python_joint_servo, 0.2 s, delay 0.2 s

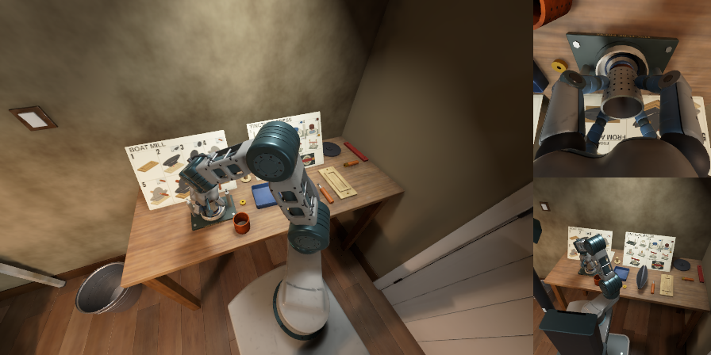R joints 34 -84 17 112 21 36 -7, 540 156 100, 36 -1 -93, 69 68 26, 62, tips 0 -40 157, 41 0 157, 0 41 157, -40 0 157. Torso joints 541. Base. Camera 13 129 715, 63 -30 -72, -42 -91 0
arm.servo_j([0.599, -1.469, 0.299, 1.950, 0.361, 0.624, -0.122])
arm.gripper.move(0.062)
arm.move_thumb(0.000, -0.040, 0.157)
arm.move_index(0.041, 0.000, 0.157)
arm.move_middle(0.000, 0.041, 0.157)
arm.move_ring(-0.040, 0.000, 0.157)
torso.move(0.541)
base.move(0.000, 0.000, 0.000)

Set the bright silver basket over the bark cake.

arm.servo_j([0.600, -1.469, 0.321, 1.963, 0.352, 0.592, -0.109])
arm.gripper.move(0.048)
arm.move_thumb(0.000, -0.032, 0.154)
arm.move_index(0.026, 0.000, 0.153)
arm.move_middle(0.002, 0.026, 0.153)
arm.move_ring(-0.027, 0.000, 0.154)
